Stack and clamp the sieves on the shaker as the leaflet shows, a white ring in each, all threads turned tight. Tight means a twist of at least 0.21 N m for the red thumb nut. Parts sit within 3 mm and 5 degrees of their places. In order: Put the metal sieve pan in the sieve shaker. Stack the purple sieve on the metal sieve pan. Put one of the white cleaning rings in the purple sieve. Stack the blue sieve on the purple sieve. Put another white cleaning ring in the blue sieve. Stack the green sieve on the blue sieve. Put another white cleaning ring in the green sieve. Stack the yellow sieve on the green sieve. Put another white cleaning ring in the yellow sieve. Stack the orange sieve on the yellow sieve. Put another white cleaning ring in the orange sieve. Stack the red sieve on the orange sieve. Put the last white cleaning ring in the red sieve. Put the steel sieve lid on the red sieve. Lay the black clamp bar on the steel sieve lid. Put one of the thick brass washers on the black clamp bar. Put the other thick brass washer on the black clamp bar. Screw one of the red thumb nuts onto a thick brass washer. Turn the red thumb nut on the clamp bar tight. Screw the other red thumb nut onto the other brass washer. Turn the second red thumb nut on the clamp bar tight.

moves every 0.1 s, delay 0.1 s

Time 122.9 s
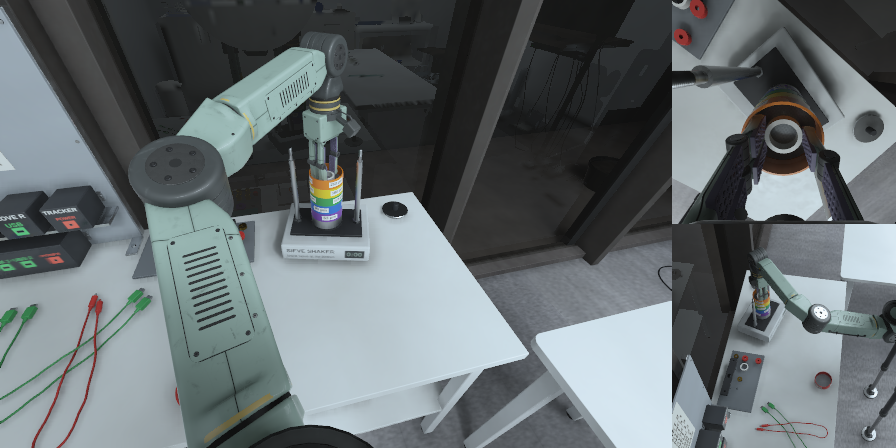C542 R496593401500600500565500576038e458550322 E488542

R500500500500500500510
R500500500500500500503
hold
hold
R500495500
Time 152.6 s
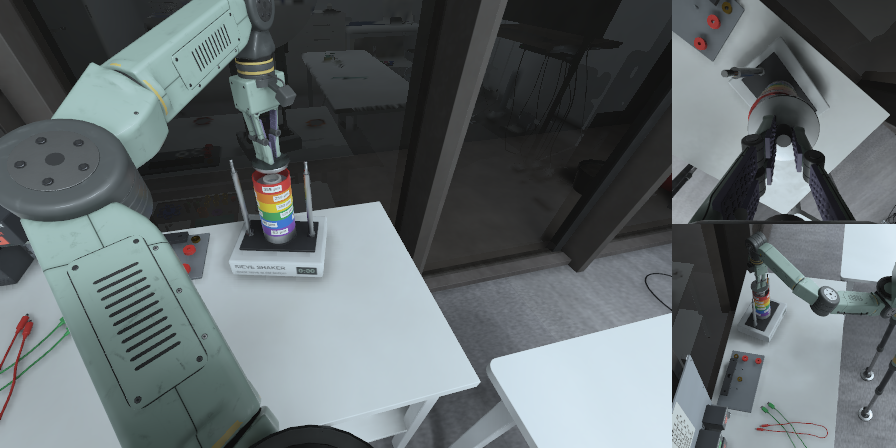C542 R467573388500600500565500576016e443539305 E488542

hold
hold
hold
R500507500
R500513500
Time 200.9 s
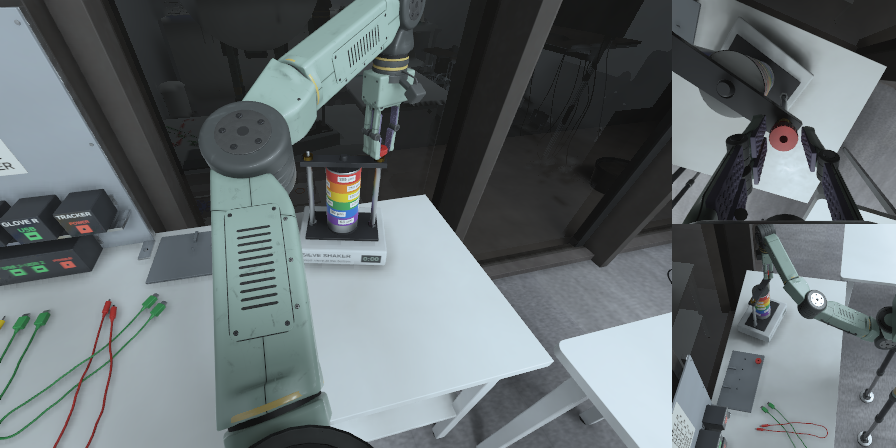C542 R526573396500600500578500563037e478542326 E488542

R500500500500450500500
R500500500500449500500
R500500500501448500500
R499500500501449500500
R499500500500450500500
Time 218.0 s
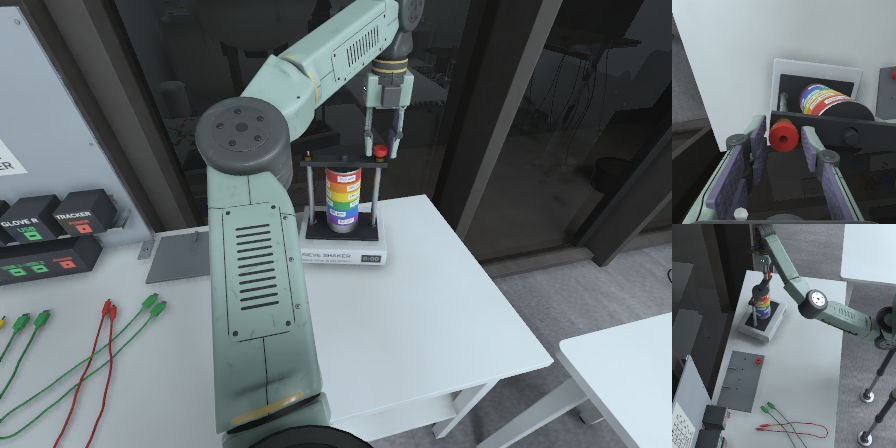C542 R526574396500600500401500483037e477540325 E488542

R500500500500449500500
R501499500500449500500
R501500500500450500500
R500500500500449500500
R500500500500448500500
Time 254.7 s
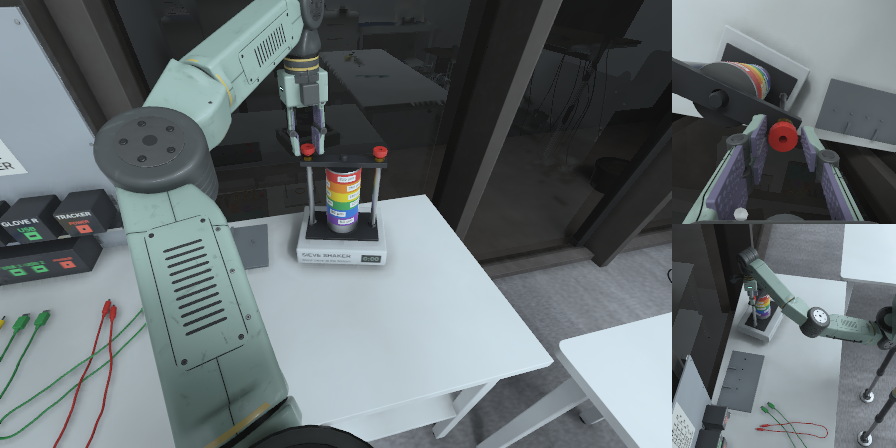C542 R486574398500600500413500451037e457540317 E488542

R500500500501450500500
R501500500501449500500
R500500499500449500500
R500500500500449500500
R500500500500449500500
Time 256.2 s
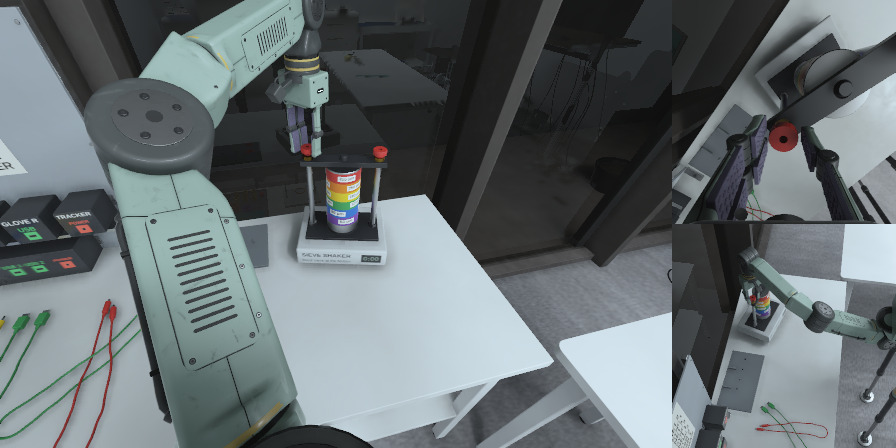C542 R486574397500600500579500438037e460533314 E488542

R500500500500500500500
hold
hold
hold
R500500500500504500494
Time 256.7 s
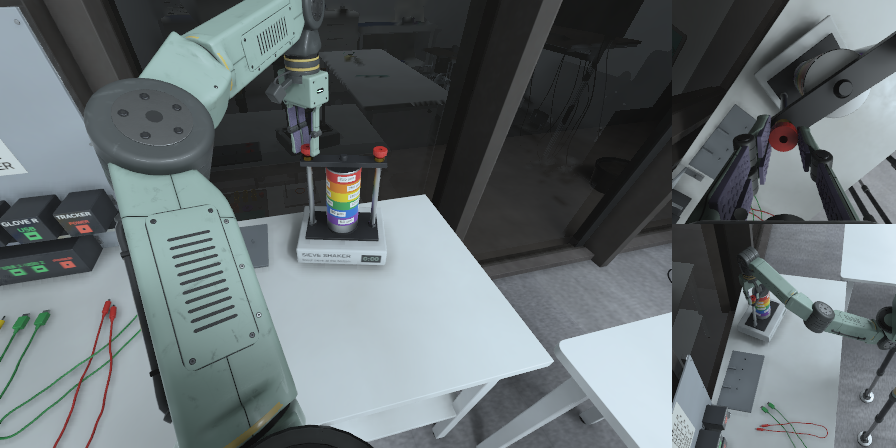C542 R486574397500600500578500438028e460533314 E488542

R500500500500523500500
R500500500500543500500
R500500500500552500500
R500500500500553500500
R500500500500554500500
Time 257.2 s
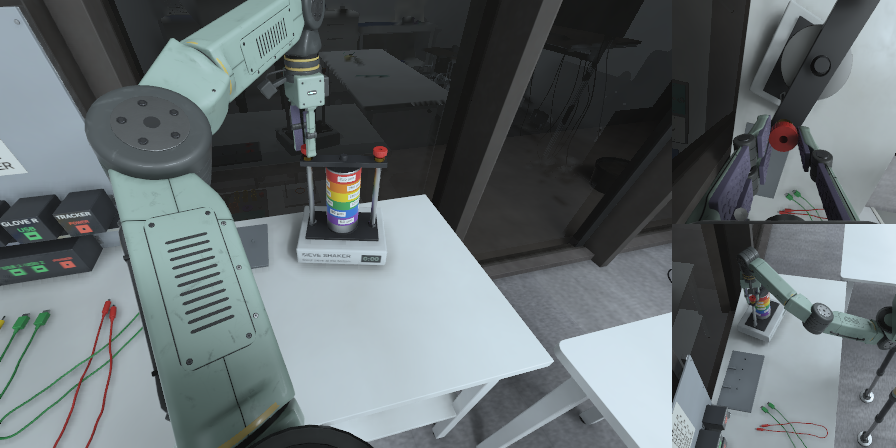C542 R486574397500600500534500406028e459535314 E488542

R500500500500555500500
R500500500500555500500
R500500500500554500500
R500500500500554500500
R500500500499555500500
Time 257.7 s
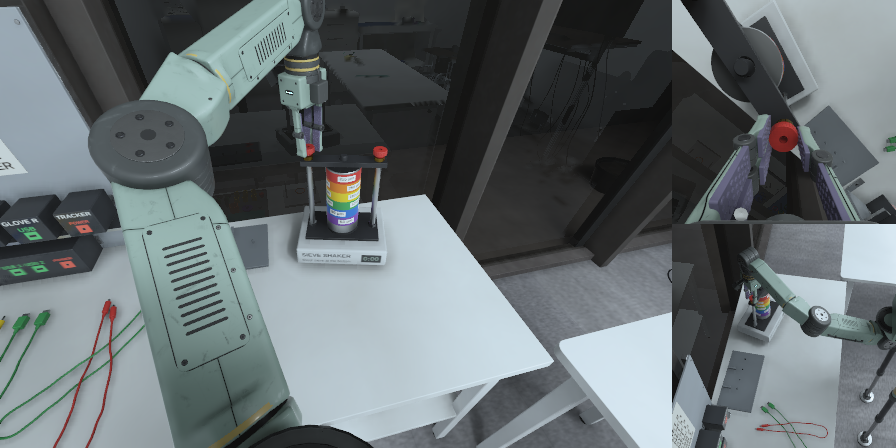C542 R486574397499600500438500422028e457539316 E488542

R500500500499554500500
R500500500500554500500
R500500500500555500500
R500500500500555500500
R500500500500553500500
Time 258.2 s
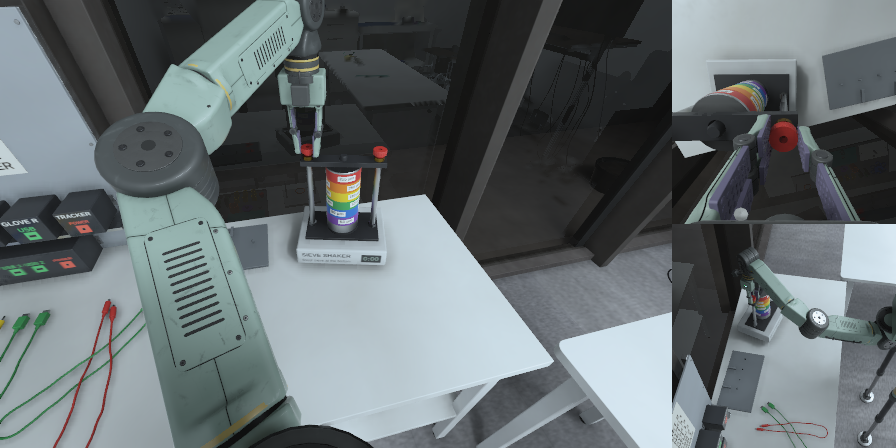C542 R486574398500600500401500516027e457542317 E488542

R500500500499553500500
R500500500500553500500
R500500500500554500500
R500500500500555500500
R500500500500555500500
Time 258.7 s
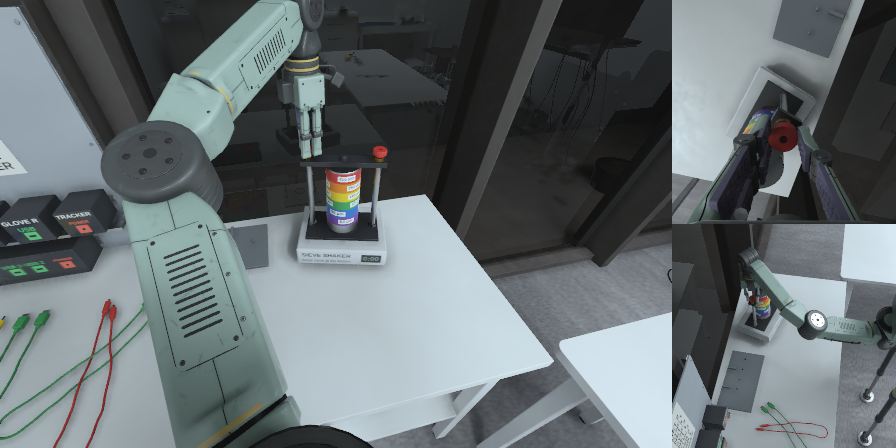C542 R486574398500600500462500592028e456545318 E488542

R500500500500553500500
R500500500500554500500
R500500500500554500500
R500500500500555501500
R500500500500554501500
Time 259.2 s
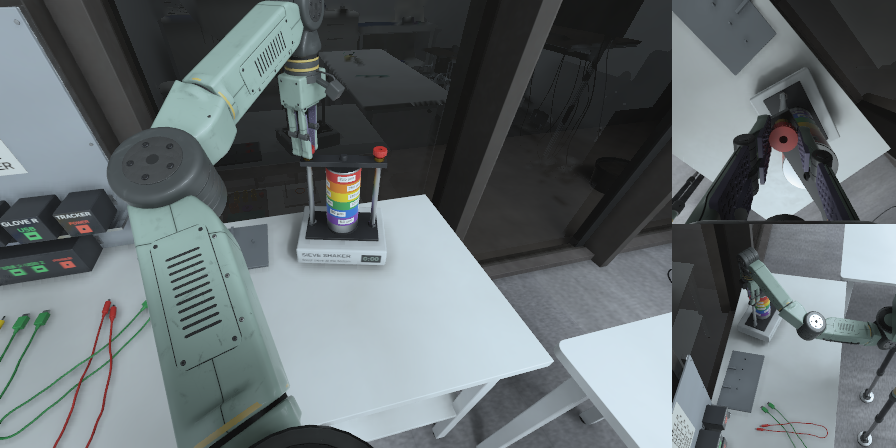C542 R486574398500600500560500580027e456547319 E488542

R500500500500553500500
R500500500500554500500
R500500500500550500500
R500500500500532500500
hold
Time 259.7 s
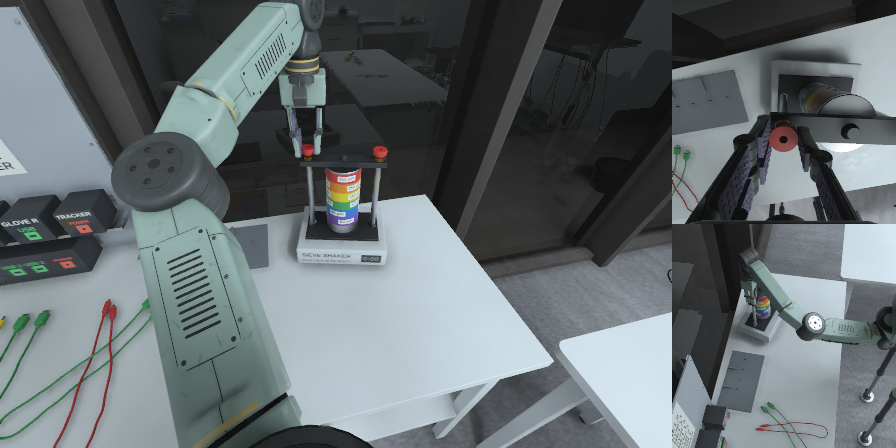C542 R486574397500600500600500491027e456548320 E488542

hold
hold
R500500500500500500510
hold
hold
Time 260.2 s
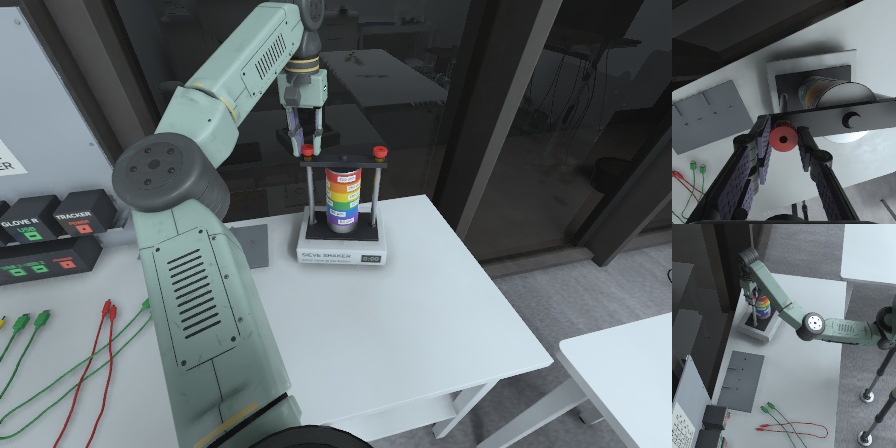C542 R486574397500600500598500482029e456548320 E488542

hold
R500500500500488500500
R500500500500468500500
R500500500500454500500
R500500500500449500500
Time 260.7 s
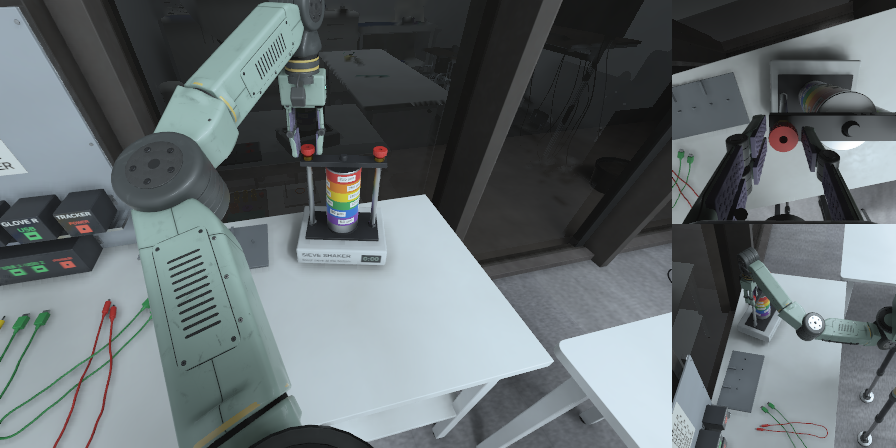C542 R486574397500600500600500504038e456548320 E488542

R500500500500449500500
R499500500500449500500
R499500501500449500500
R500500501500449500500
R501500500500449500500
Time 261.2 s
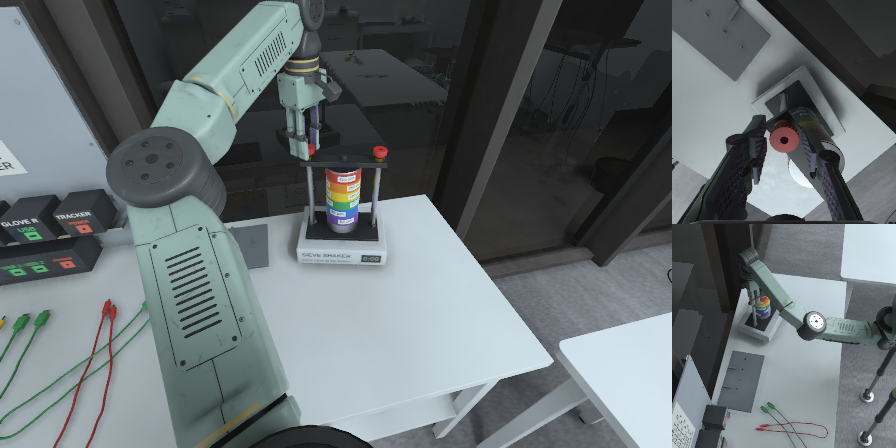C542 R486574398500600500553500585038e456546319 E488542

R500500500500448500500
R500500500500448500500
R500500500500449500500
R500500500500450500500
R499499499501449500500
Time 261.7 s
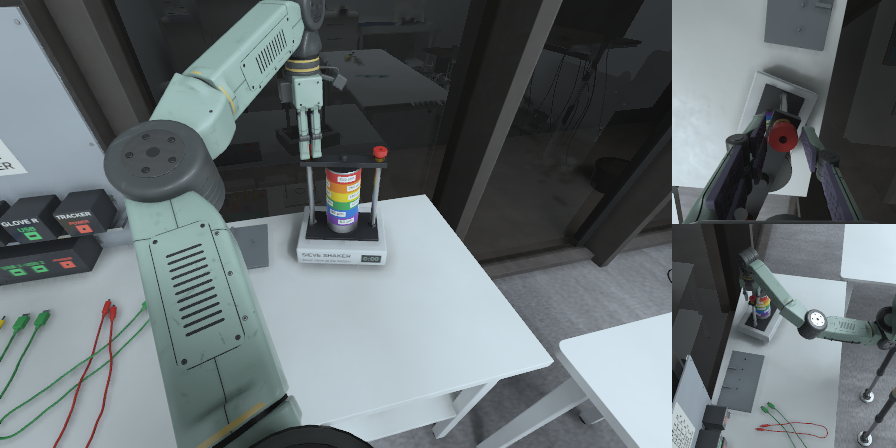C542 R486574398500600500459500591038e457544318 E488542

R499500499501448500500
R500500500500450500500
R500500500500449499500
R500500500500450500500
R500500500500450500500
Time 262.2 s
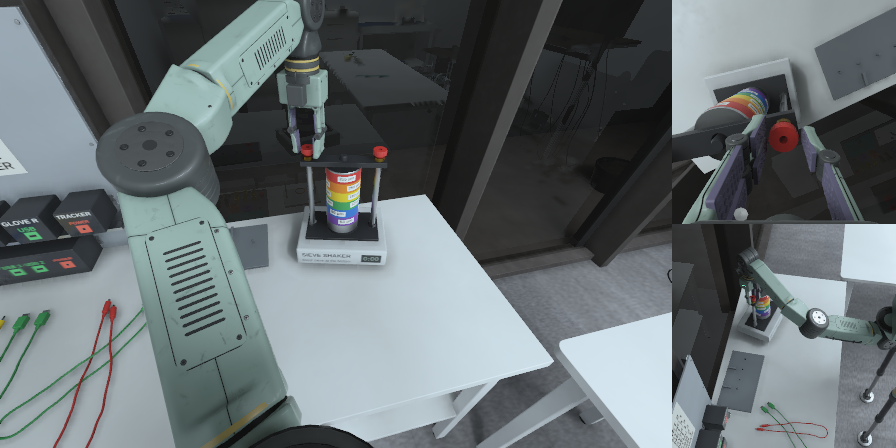C542 R486574397500600500401500516038e456541317 E488542

R500500500500449500500e500498499
R500500499500449500500
R500500499500449500500
R500500500500449500500
R500499500500450500500
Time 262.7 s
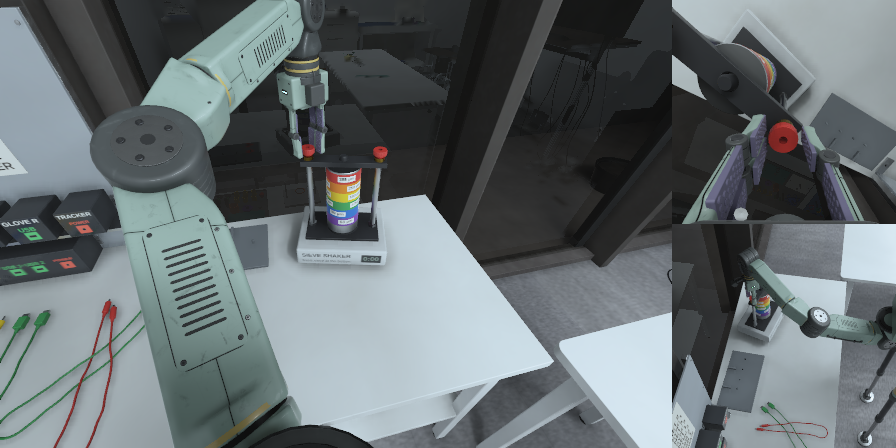C542 R486574397500600500431500428038e457539316 E488542

R500500500500448500500
R500500500500449500500
R500500500500450500500
R500500500501449500500
R500500500500454500500
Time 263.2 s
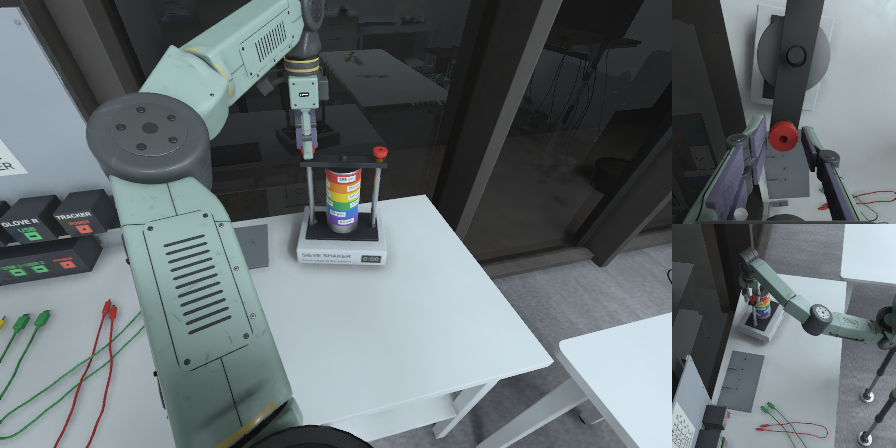C542 R486574397500600500521500402038e458536315 E488542

R500499500500462500500
R501500501500472500500
R500500500500481500500
R500500500500490500500
hold
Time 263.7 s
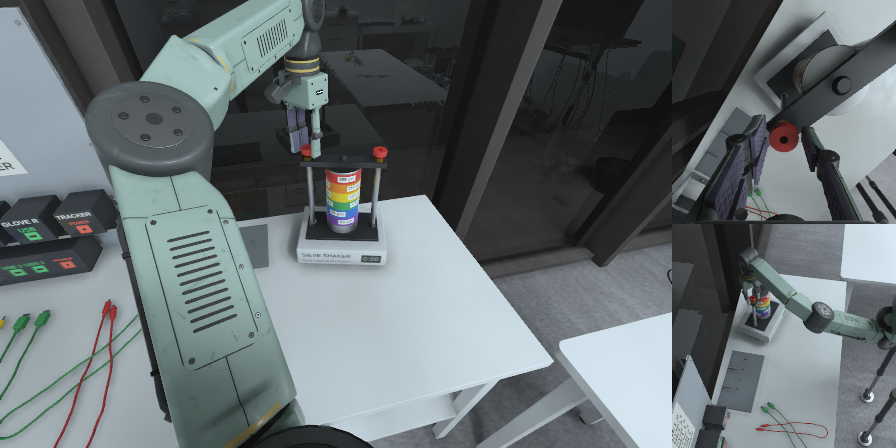C542 R486574397500600500576500435038e459534314 E488542

R500500500500499500500
R500500500500500500485
hold
hold
hold
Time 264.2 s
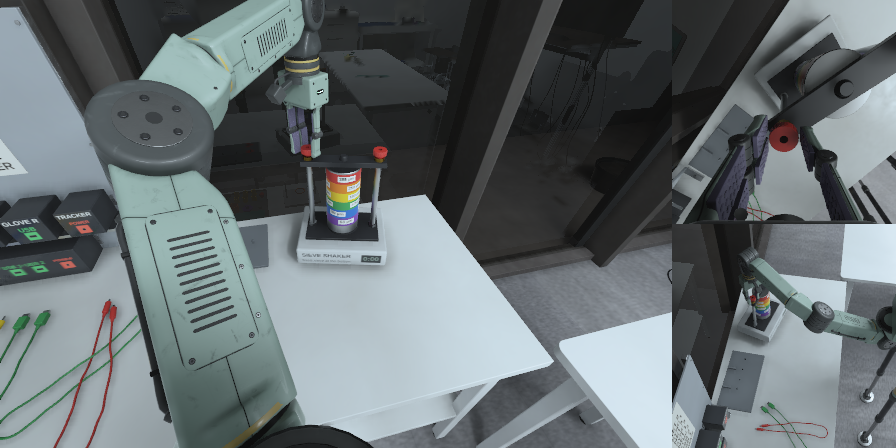C542 R486574397500600500578500438031e459533314 E488542

hold
hold
R500500500500504500494
R500500500500523500500
R500500500500543500500
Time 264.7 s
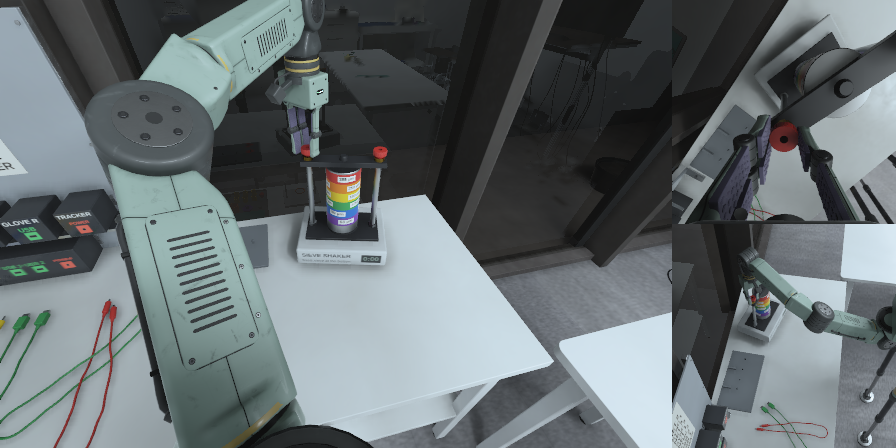C542 R486574397500600500577500436028e459533314 E488542

R500500500500552500500
R500500500500553500500
R500500500500554499500
R500500500500554499500
R500500499500554500500
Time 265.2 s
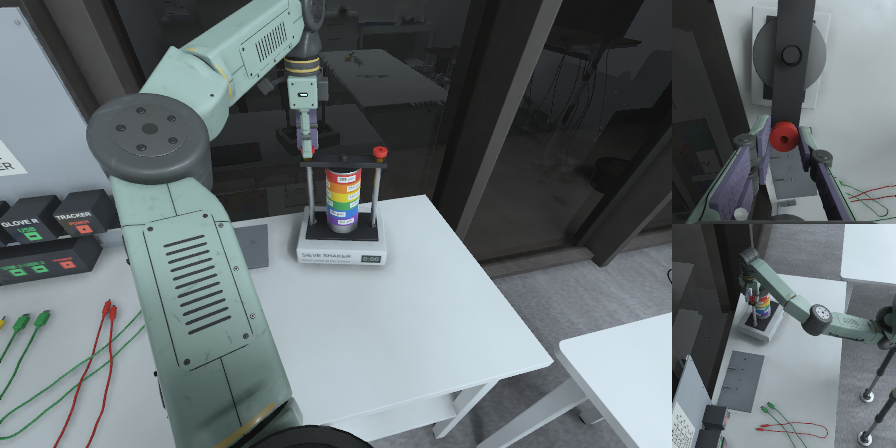C542 R486574397500600500494500400028e458537315 E488542

R499500500500555500500
R499500500500554500500
R499500500500554500500
R500500500500554500500
R500500500500554500500
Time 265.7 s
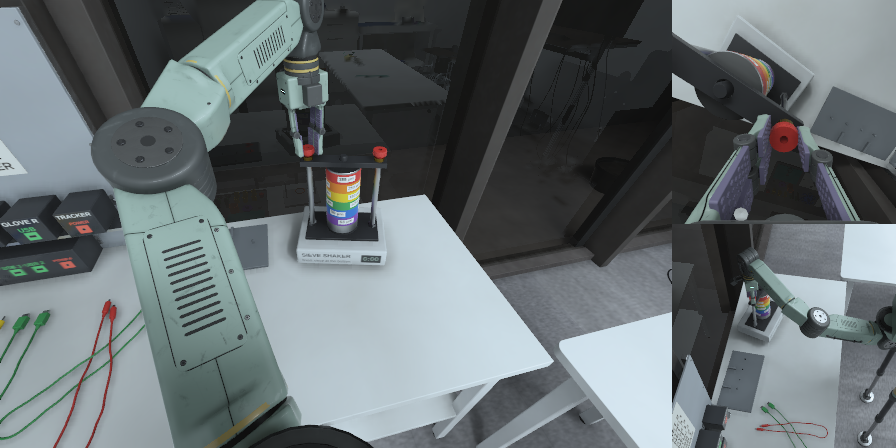C542 R486574398500600500411500454027e457541317 E488542

R499500500500554500500
R499500500500554500500
R499500500500554500500
R499500500500555500500
R500500500500553500500
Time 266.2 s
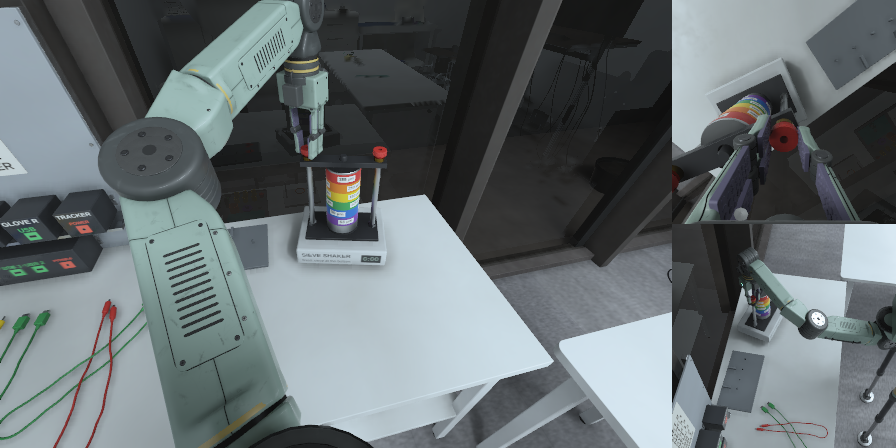C542 R486574398500600500416500554027e456543318 E488542

R500500500500553500500
R500500500500554500500
R500500500500554500500
R500500500500554500500
R500500500500555500500
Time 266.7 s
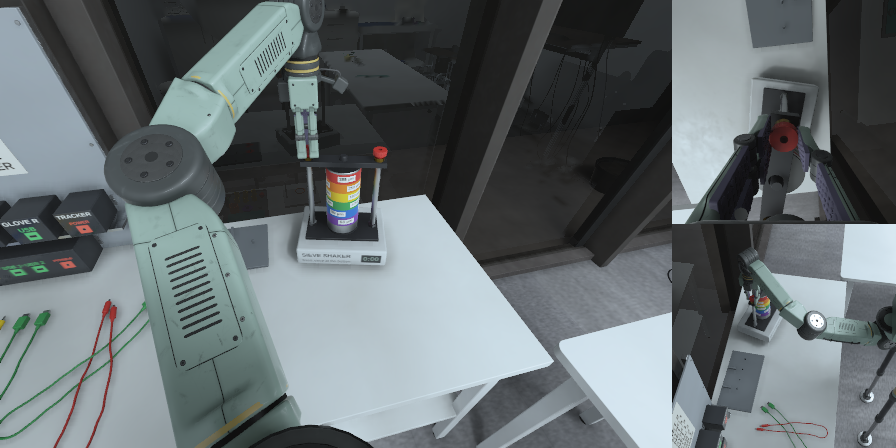C542 R486574398500600500501500600027e456546319 E488542

R500500500500554500500
R500500500500554500500
R500500500500553500500
R500500500500554500500
R500500500500555500500
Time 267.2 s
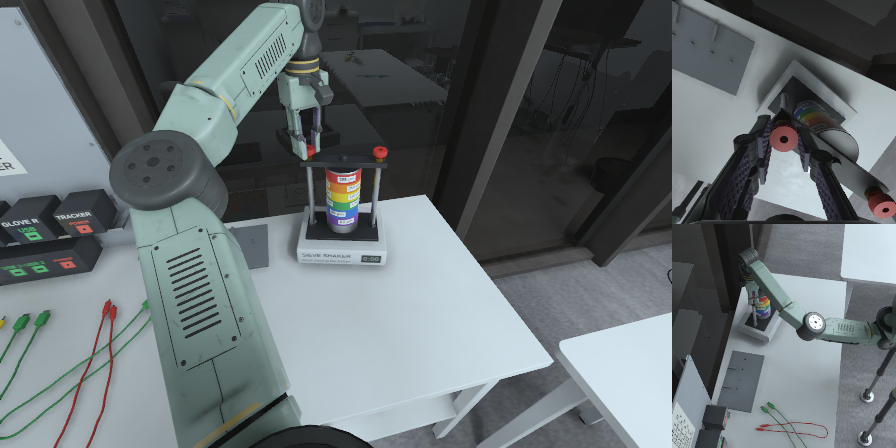C542 R486575397500600500587500550027e456548320 E488542

R500500500500550500500
R500500500500531500500
hold
hold
R500500500500500500500
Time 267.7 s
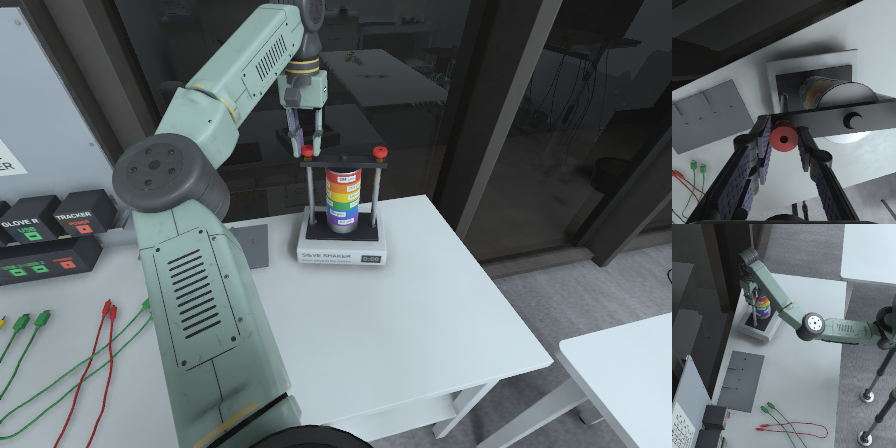C542 R486575397500600500598500482027e456549320 E488542

R500500500500500500510
hold
hold
hold
R500500500500496500500
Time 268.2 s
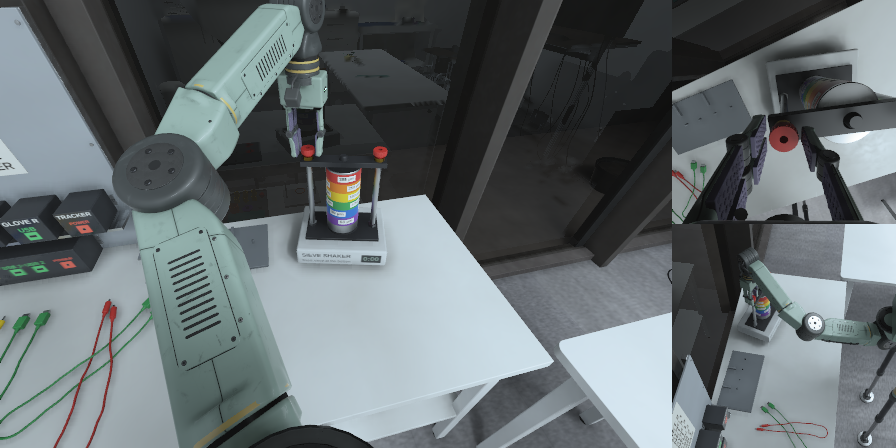C542 R486575397500600500598500482037e456549320 E488542

R500500500500478500500
R500500500500460500500
R500500500500452500500
R500500501500450500500
R500500501500448500500
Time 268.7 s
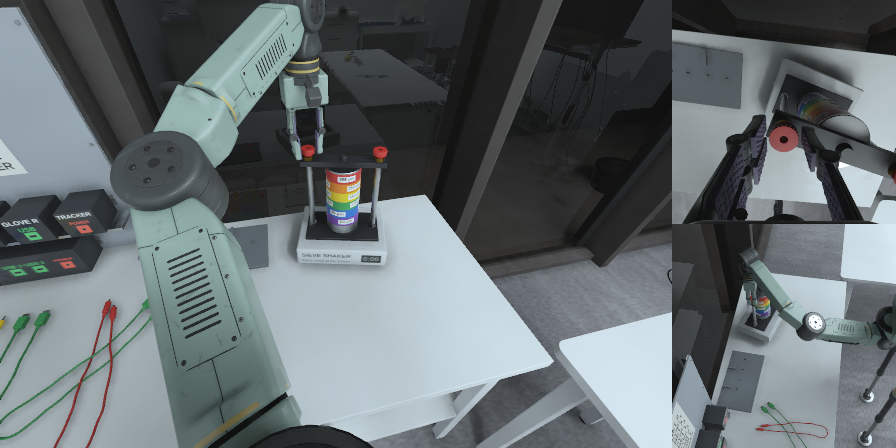C542 R486575398500600500591500542037e456548320 E488542

R500500500500449500500
R500500500500449500500
R500500500500449500500
R500500500501450500500
R499499500501449500500
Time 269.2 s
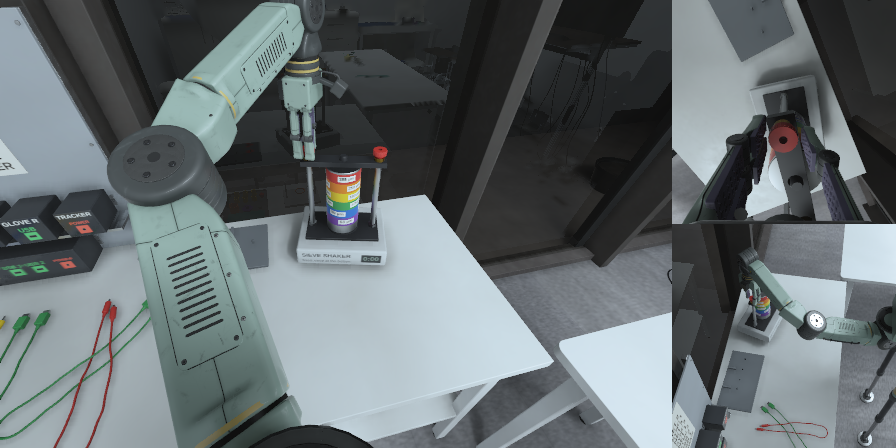C542 R486575398500600500516500599037e456546319 E488542

R499499499500449500500
R500500500500449500500
R500500500500449500500
R500500500500449500500
R500500500500450500500e500500499
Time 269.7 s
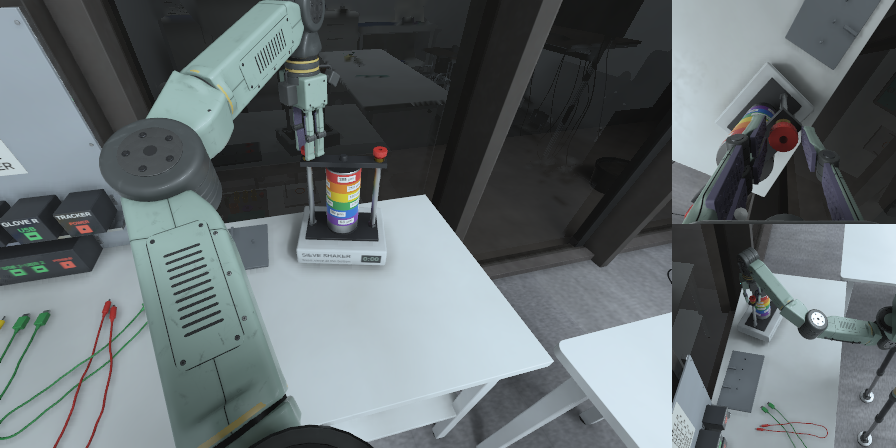C542 R486574398500600500427500568037e456543318 E488542

R500500500500450500500
R500500500500449500500
R500500499500448500500
R500500499500450500500
R500500500501449500500
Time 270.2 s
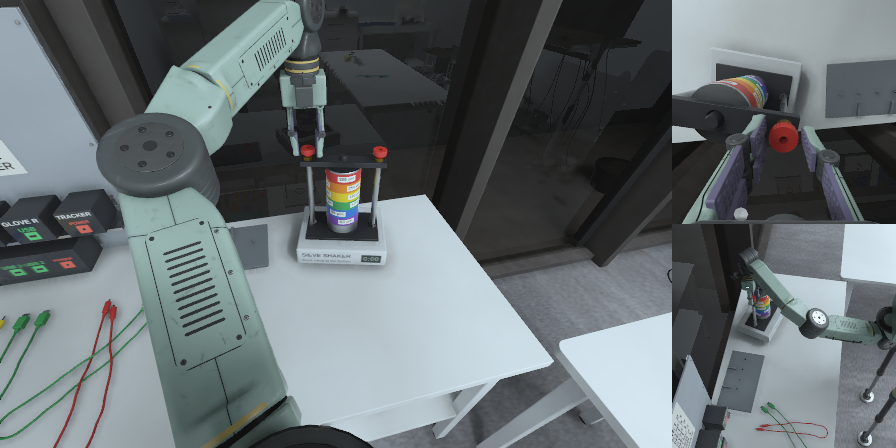C542 R486575397500600500402500478037e457542317 E488542

R500500500501450500500
R499500500500448500500
R500500500500449500500
R501500500500448500500
R500500500500450499500
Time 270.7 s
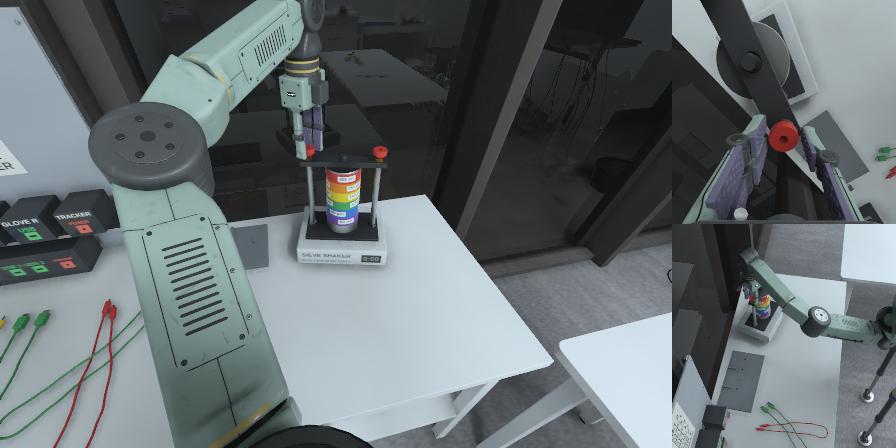C542 R486574397499600500463500407037e457539316 E488542

R500499500500449500500
R500499500500449500500
R501500500500450500500
R500501500500457500500
R500500500500466500500
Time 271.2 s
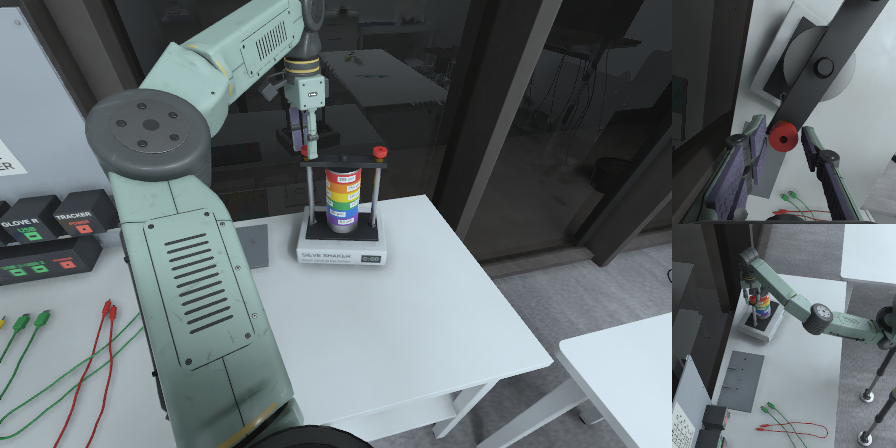C542 R486575397500600500554500416037e458535315 E488542

R500499500500476500500
R500500500500485500500
hold
hold
R500500500500500500500
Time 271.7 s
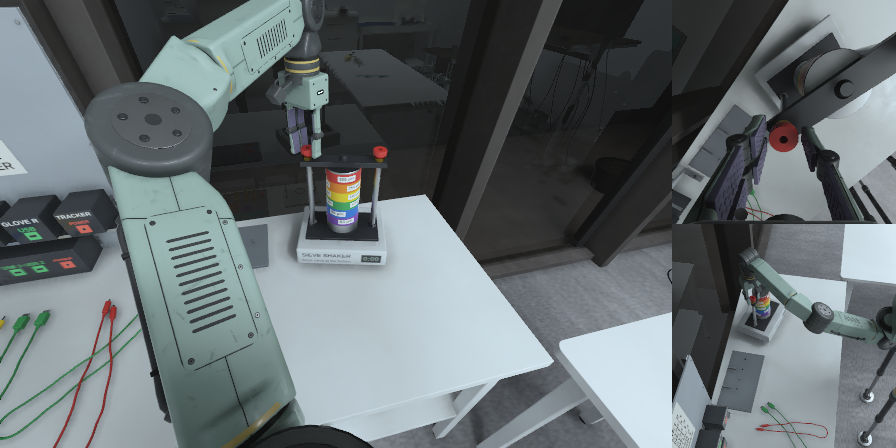C542 R486574397500600500578500438037e459534314 E488542

R500500500500500500483
hold
hold
hold
hold
hold
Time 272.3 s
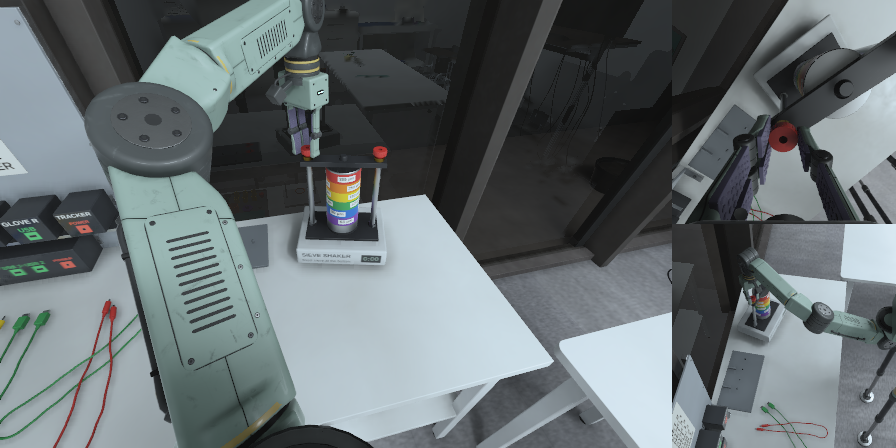C542 R486575397500600500578500438028e459534314 E488542

R500500500500500500491
hold
R500500500500511500500
R499500500500532500500
R499500500500546500500
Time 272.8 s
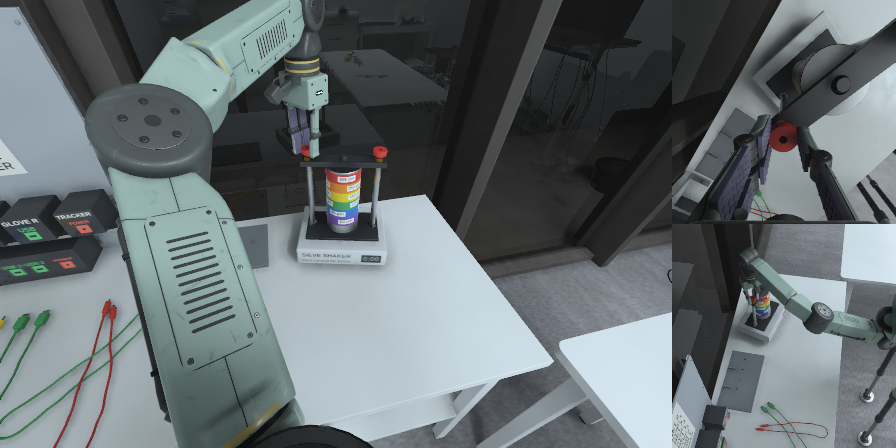C542 R486575397500600500569500427027e459534314 E488542

R499500500500550500500
R500500500500551500500
R500500500500552500500
R500500500500552500500
R500500500500551500500
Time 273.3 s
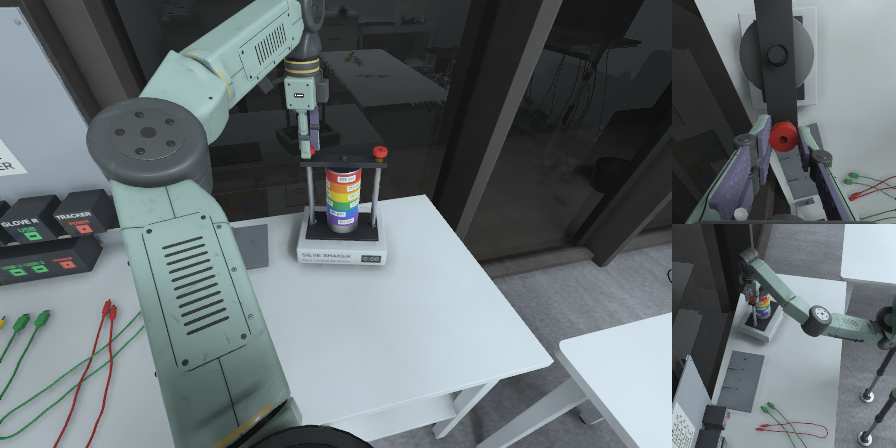C542 R486575397500600500479500402027e457538315 E488542

R500500500500552500500
R500500500500552500500
R500500500500551500500
R500500500500550500500
R500500500500552500500
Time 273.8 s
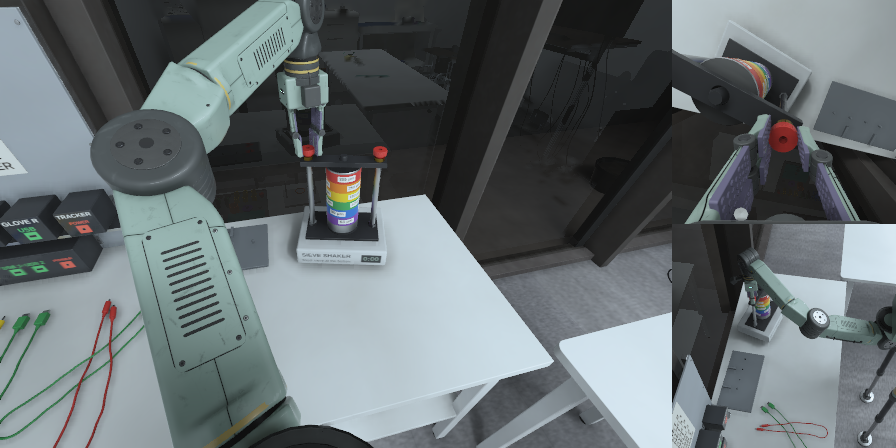C542 R486575397500600500407500463027e456541316 E488542

R500500500500552500500
R500500500499551500500
R500500500499551500500
R500500500500551500500
R500500500500552500500
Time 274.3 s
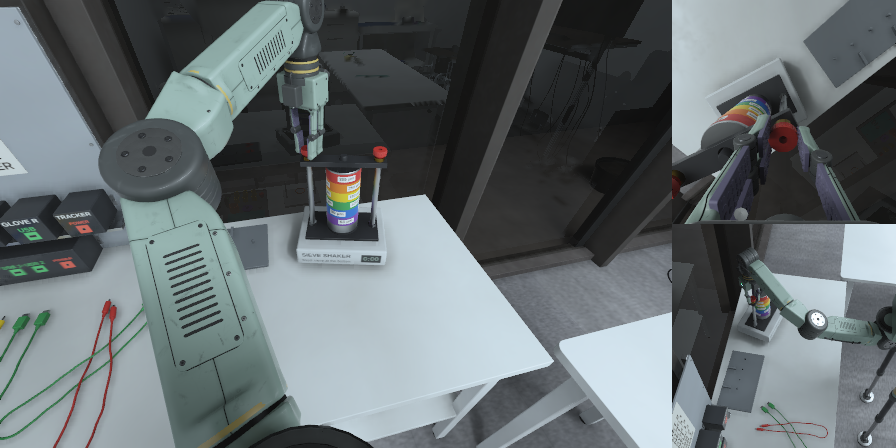C542 R486575398500600500418500557027e456544318 E488542

R500500500500552500500
R500500500500552500500
R500500500500551500500
R500500500500551500500
R500500500500546500500
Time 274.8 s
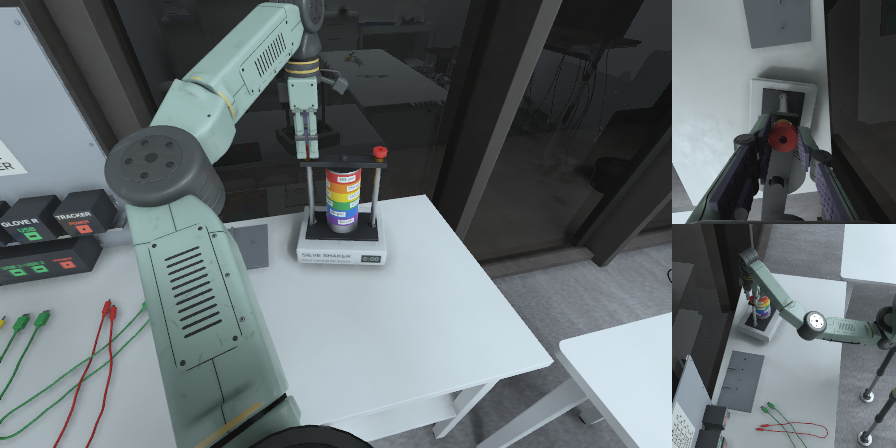C542 R486575398500600500502500600027e456546319 E488542

R500500500500539500500
R500500500500533500500
R500500500500530500500
R500500500500527500500
R499500500500522500500
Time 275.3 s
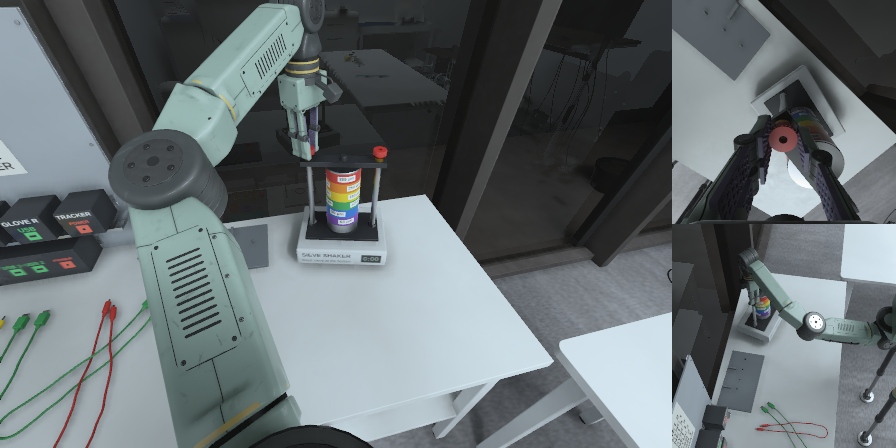C542 R487575398500600500564500577027e456547319 E488542

R499500500500516500500
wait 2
R499499501
hold
R499499501501501500513
hold
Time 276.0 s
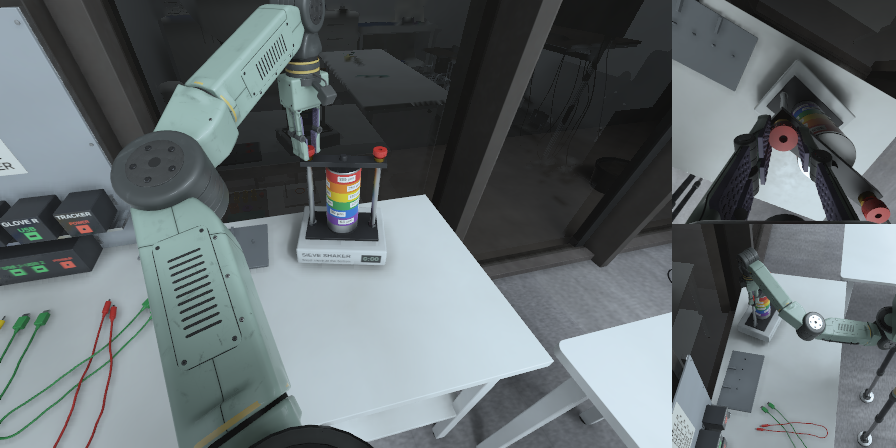C542 R487575397500600499577500564027e456548320 E488542

hold
hold
hold
hold
R500496500
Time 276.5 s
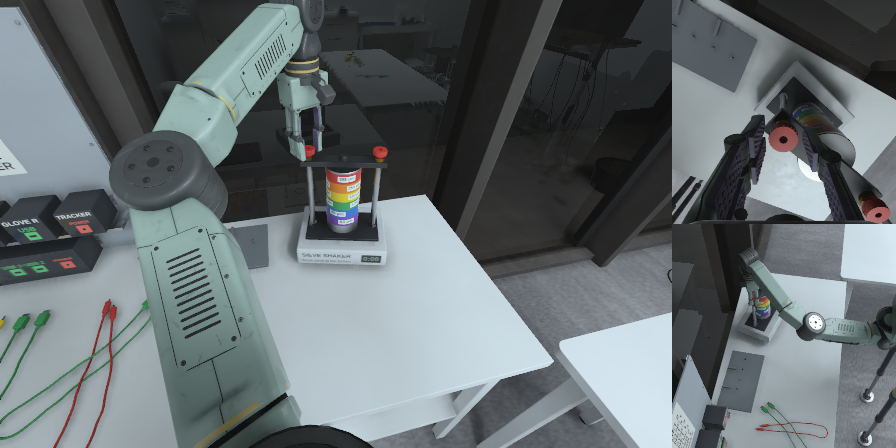C542 R486575398500600500577500563040e456548320 E488542

R500487500
R501482498500499500530
R502481494500498501500
R506484485500495501500
R513491471500492500500
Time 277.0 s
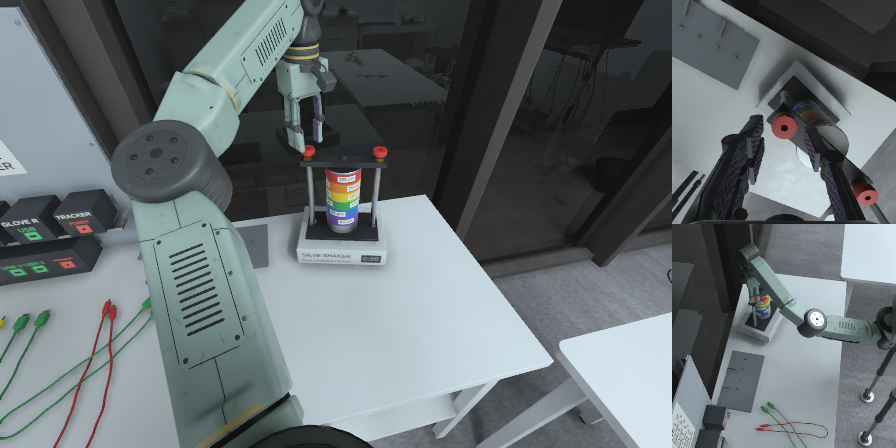C542 R487568396500600500576500565046e458544319 E488542

R517495460500489499500
R519498454500486499500
R521499451499485500500
R521500450499484500500
R520500454499486499500
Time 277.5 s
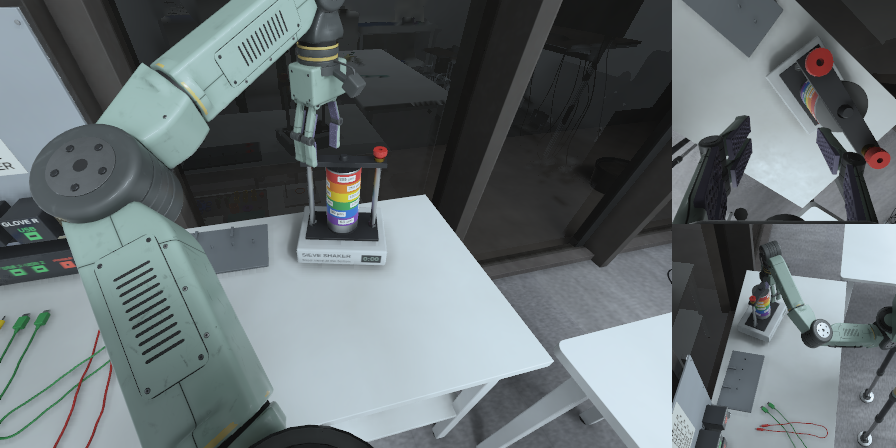C542 R496565375499600501560499580070e446542310 E488542

R517500460499489499500
R513500470498492499500
R508500481498495499500
R505500489499497499500
R503500493
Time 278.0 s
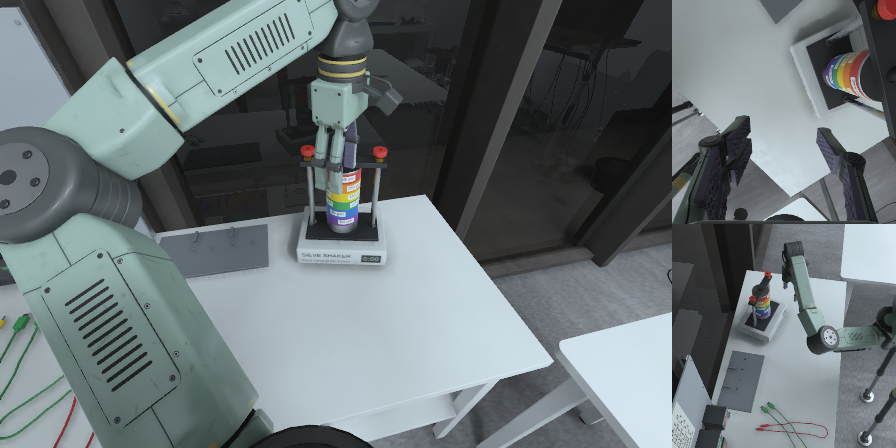C542 R504565356500600501544500590070e440539303 E488542

hold
R501500499
hold
hold
hold
